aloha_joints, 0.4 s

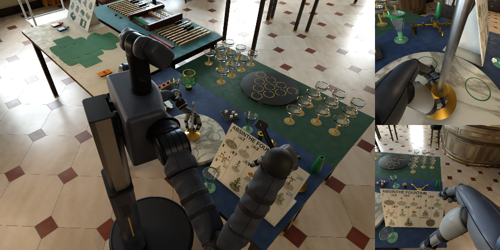R joints 1 68 58 119 107 -106 38, 330 -392 521, -1 50 -87, 100 0 0, 96, tips 15 -12 123, 21 106 124, 4 106 125, -13 107 122, -28 104 102. L joints -12 37 -3 100 87 -63 -19, 369 214 75, -31 -60 -74, -89 45 1, 27, tips 15 -25 124, 24 -66 125, 6 -68 125, -10 -43 56, -22 -42 51. Torso joints 779. Base. Camera -144 -769 1193, 31 64 -70, 91 -42 2
[-0.207, 0.647, -0.060, 1.750, 1.515, -1.094, -0.326, 0.28, 0.015, -0.025, 0.124, 0.024, -0.066, 0.125, 0.006, -0.068, 0.125, -0.010, -0.043, 0.056, -0.022, -0.042, 0.051, 0.012, 1.183, 1.016, 2.082, 1.859, -1.846, 0.655, 1.00, 0.015, -0.012, 0.123, 0.021, 0.106, 0.124, 0.004, 0.106, 0.125, -0.013, 0.107, 0.122, -0.028, 0.104, 0.102, 0.779, 0.000, 0.000, 0.000]

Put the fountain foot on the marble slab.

[-0.202, 0.635, -0.069, 1.720, 1.512, -1.085, -0.354, 0.31, 0.015, -0.023, 0.124, 0.024, -0.068, 0.126, 0.006, -0.070, 0.125, -0.010, -0.043, 0.055, -0.022, -0.042, 0.051, 0.012, 1.184, 1.014, 2.083, 1.859, -1.844, 0.655, 1.00, 0.015, -0.012, 0.123, 0.021, 0.106, 0.124, 0.004, 0.106, 0.125, -0.013, 0.107, 0.122, -0.028, 0.104, 0.102, 0.779, 0.000, 0.000, 0.000]
